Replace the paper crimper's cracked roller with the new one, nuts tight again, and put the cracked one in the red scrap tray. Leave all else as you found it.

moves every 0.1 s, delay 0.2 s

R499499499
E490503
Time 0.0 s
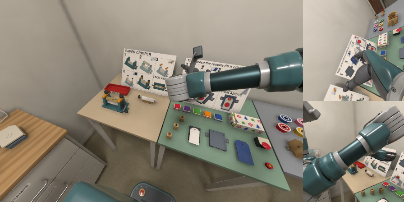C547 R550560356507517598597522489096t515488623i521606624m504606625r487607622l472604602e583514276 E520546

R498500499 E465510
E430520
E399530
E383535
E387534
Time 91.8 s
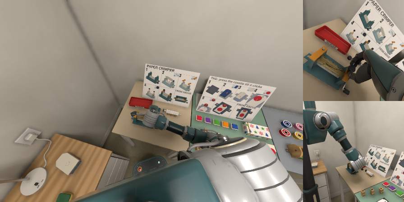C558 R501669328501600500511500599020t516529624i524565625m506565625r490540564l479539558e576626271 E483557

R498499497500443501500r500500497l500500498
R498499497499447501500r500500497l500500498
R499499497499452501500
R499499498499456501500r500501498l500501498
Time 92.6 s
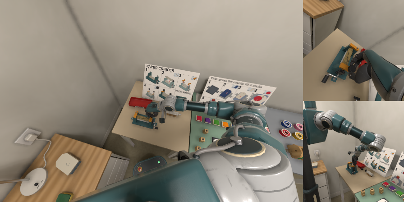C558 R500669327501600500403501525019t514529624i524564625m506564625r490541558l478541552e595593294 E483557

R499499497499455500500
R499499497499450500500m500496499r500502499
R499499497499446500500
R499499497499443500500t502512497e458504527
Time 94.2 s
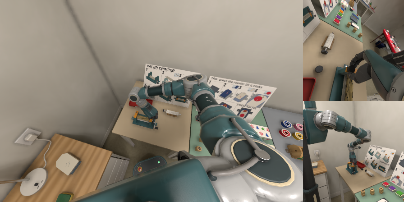C558 R501669326500600500588500452020t516528624i524564625m507563625r490543556l478542551e548587323 E483557

Rt499498499i500502499m500502499
R499500499501500500500t499499500i500503500m500503500
Rt499496499i500505500m500506500r500499502l500499501
Rt499497500m500506501r500498504l500499503
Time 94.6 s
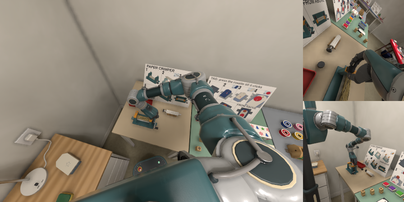C558 R501669326500600499593500463025t516525625i524565625m507564625r490543556l478542551e547586324 E483557

Rt499498500i500503500r500497505
R499499499500513500500r500499506l501499506
R499499499500534500500l501499504
R500500499500549500500t500501500r500500504l501499504e515508495
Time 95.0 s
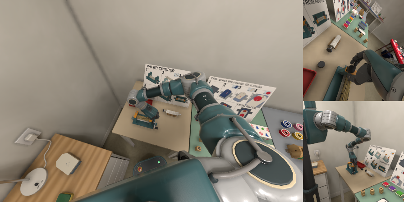C558 R501669327500600500593500464034t515522624i524570625m507571625r490541559l478540554e547586324 E483557

R500500499500554500500l500500502
R500499499501554500500
R499499499501554500500r500500501l500500501
R499500499500555501500e535504488
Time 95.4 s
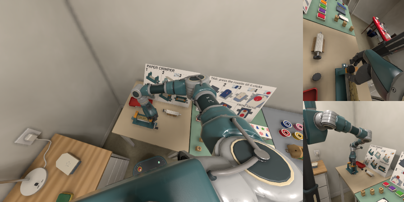C558 R501669326500600500559500419034t515522624i524571625m507571625r490540565l479539559e552588322 E483557

R500500499500555501500
R500499499500554501500
R500499499501554500500
R500500499501554500500e543497478
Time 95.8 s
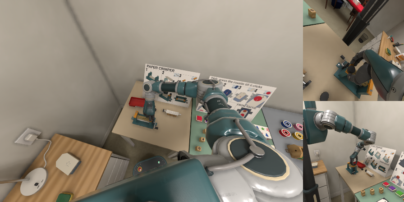C558 R500669327500600500487500401033t515522624i524571625m507571625r490540566l479539560e566591317 E483557

R499500499501554501500
R499499498501553501500
R499499498501552501500
R499499498501549501500e528498477
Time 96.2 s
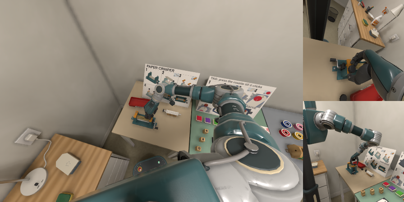C558 R500669327501600500423501437033t515522624i524571625m507571625r490540566l479539560e582590309 E483557

R498500497501545501500e523510472
R498499497501542501500e517523465
R497499497501542501500e511535457
R498499498501544500500e504540455
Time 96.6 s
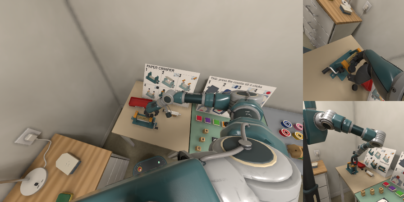C558 R500669327501600499400501500033t515522624i524571625m507571625r490540566l479539560e593590299 E483557

R499500498501547499500
R499499499502551499500
R498499500502553500500
R498499499502555500500
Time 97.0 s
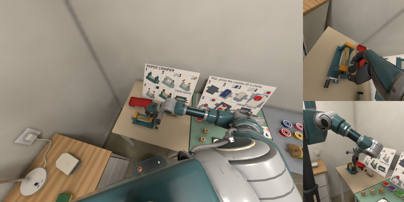C558 R500669327500600499414501550033t515522624i524571625m507571625r490540566l479539560e595604283 E483557

R499499499501555499500
R499499499501555499500
R499499499501555498500t500505500i500496500m500495500e438536477
R499499499501555498500
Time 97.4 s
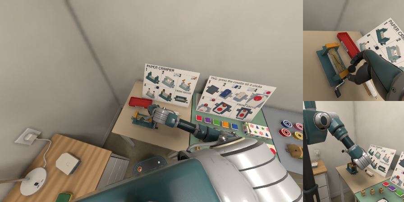C558 R500669327499600499479501598033t515522624i524571625m507571625r490540566l479539560e582623268 E483557

R498499498500545498500t500505500i500496500m500494500
R498499498500524499500t500504500i500496500m500494500
R499499499500505499500t500504500i500496500m500499500
R500499499501496499500t500500499i499500500m499498499
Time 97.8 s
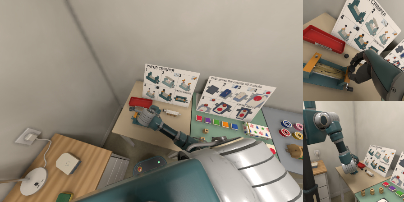C557 R501669327499600500549501587024t515527624i524567625m507566626r490540566l479539560e559635260 E483557

R499499498500485499500t500507498i499499499m499496498r500500499l500500499e519494505
R499499499500466499500t501513496i499495498m499493497r500500497l500500497
R499499499500450500500t501517495i499492498m500491496l501500497
R499499499500443501500i499492498r500500497e566466522
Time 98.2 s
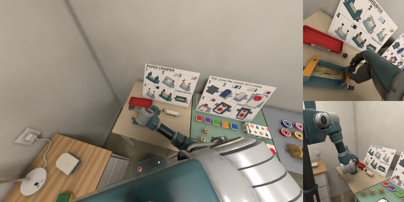C558 R501669327500600500547500588022t515528624i524566625m506565626r490540566l479539559e559635260 E483557

R499498499500442501500m500492497r500500497l501501498
R498498499500443501500l500500498
R498498498500444501500r500500497l500500498
R498499498499445501500t500515495l500500498
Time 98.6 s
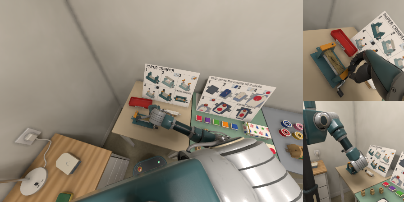C557 R501669328501600500476500597019t516530624i523565625m506564625r491540562l479540556e582622269 E483557

R498499498499448501500r499500497l500501498
R498498498500453501500
R499499498500456501500r500501498l500501498e501466536
R499499498500458500500
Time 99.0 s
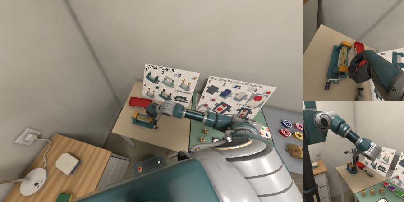C558 R500669327501600500416501554020t515530624i523565625m506564625r490540559l479540553e595604283 E483557

R499499498499457500500
R499498498499456500500m500493498r499501499l500501499
R499499498499451500500
R498499498499446500500
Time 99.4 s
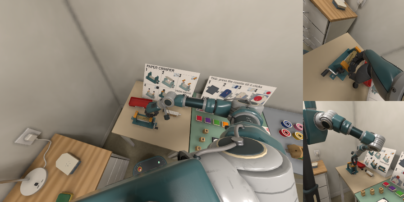C558 R500669327501600501400501505019t515529624i523564625m506563625r490541557l478541552e593595296 E483557

R498499497499443500500r500502500
R499499497499443500500
R499499497500443500500
R499499497500442499500e455496525
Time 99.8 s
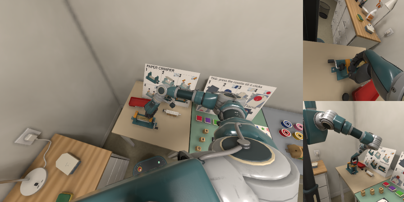C558 R500669327500600500427500432019t515529624i523564625m506563625r490542556l478542551e581597305 E483557

R499499497500442499500e456491525
R499499498500442499500
R499500498500443499500
R499500498500443499500e468492512
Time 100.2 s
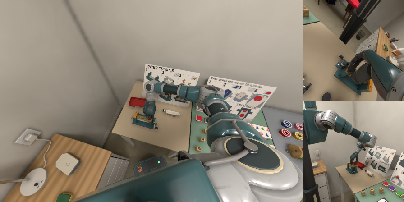C558 R500668327499600500497500400019t515529624i523564625m506563625r490543556l478542551e564596314 E483557

R499500498501443499500e471482515
R499500498501446499500e476477515
R500500498501463499500e483479512
R500500498500483500500
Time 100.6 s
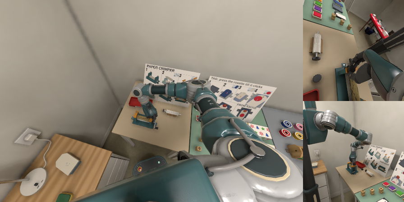C558 R500668327500600499561500421019t515529624i523564625m506563625r490543556l478542551e552591320 E483557

R500500498500495500500
hold
hold
R499490498
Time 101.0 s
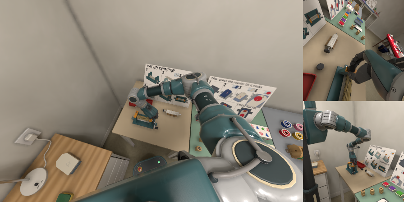C558 R501668327500600500589500454019t515529624i523564625m506563625r490543556l478542551e548586324 E483557

R501481498500503500500t500516495e506489504
R511481496501515500500e519490501
R523491493501529500500e533495496
R532504490500539500500e543504489
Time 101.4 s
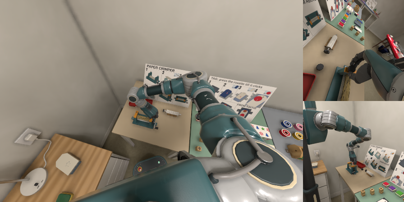C558 R501665326500600500589500454019t515529624i523564625m506563625r490543556l478542551e549584324 E483557

R535515490500543500500
R536523490500544500500
R535528490500544500500
R534535489500543500500
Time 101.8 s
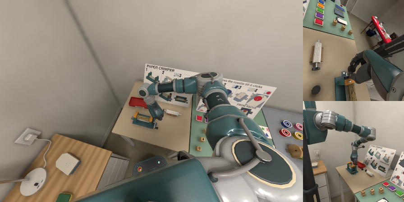C558 R510664324500600500564500423019t514530623i523564625m506563626r490543556l478542551e564584321 E483557

R532540490500540500500
R524540493500529501500e521510481
R514535495501518501500
R505526498
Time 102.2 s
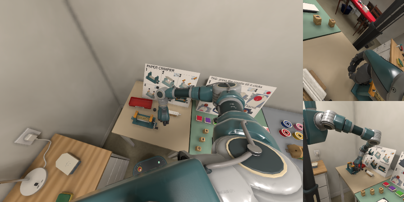C558 R525679320501600500501500400019t514530623i523564625m506563626r490543556l478542551e580589311 E483557

R501518498500502500500
R499509499500500500500
R499505498
hold
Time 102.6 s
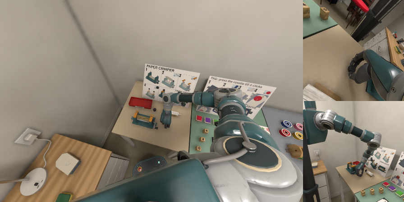C558 R529690319500600500485500401019t514530623i523564625m506563626r490543556l478542551e581593308 E483557

hold
R500500499
hold
hold
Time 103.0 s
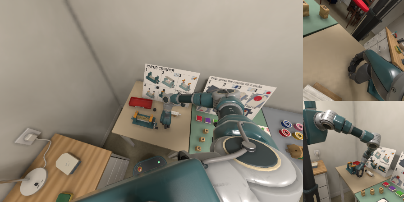C558 R529692319500600500485500401019t514530623i523564625m506563625r490543556l478542551e580594308 E483557

Rt501508498i500497499m500497498
Rt500499500i500499500m500499500
Ri500501500m500501500
Rt500499500i500502500m500501500
Rt500499500i500503500m500502500
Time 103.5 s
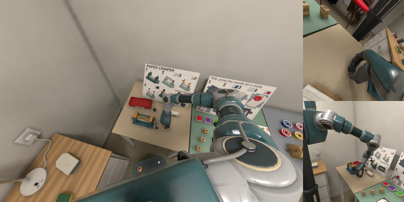C558 R529692319500600500485500401020t514529623i524565625m506564625r490543556l478542551e580594308 E483557

Rt500498500i500503500m500503500
Rt500495500i500503500m500508500r500498503l500499503
Rt501496500i500503500m500508500r500499503
Rm501507500r500498506l501498506
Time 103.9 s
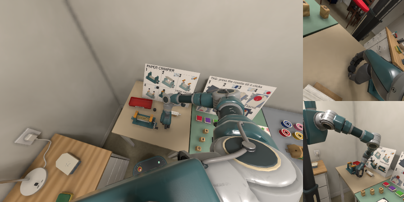C558 R529692319500600500485500401024t514527624i524567625m506565625r490543556l478542551e580594307 E483557

Rr500499504l500499503
R499495499t500495501i500505501m501506500r500500503l500500503
R499486499m500506500r500500502l500500502
R497475500501503500500t500499500i500501500m500499500r500500502
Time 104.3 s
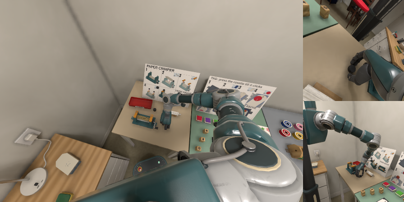C558 R529692319500600500485500401034t515523624i524571625m507574625r490541562l478540556e580594307 E483557

R494464500501510500500m499496500r500500502
R488460501502520500500m500495500r500500502l501500501
R481461502503530500500r500499501e523479493
R476467503504538501500m500499500r500499501
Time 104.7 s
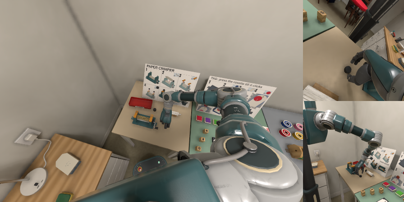C558 R529685319500600501482501402041t515520624i524574625m507577625r490541564l478540558e585590307 E483557

R474473504504541502500l500499501
R474479504505542502500
R474483503505542503500
R474487503505541504500
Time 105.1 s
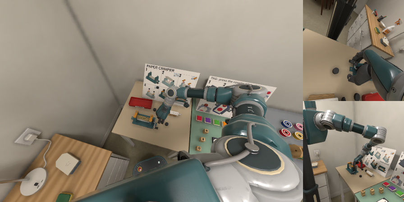C558 R521671321501600505443504418038t515521624i524573625m506573625r490540566l479540559e594583303 E483557

R476490503505539504500
R476493503505538504500
R475496502505537505500e504520483
R476499501505535506500e501536475
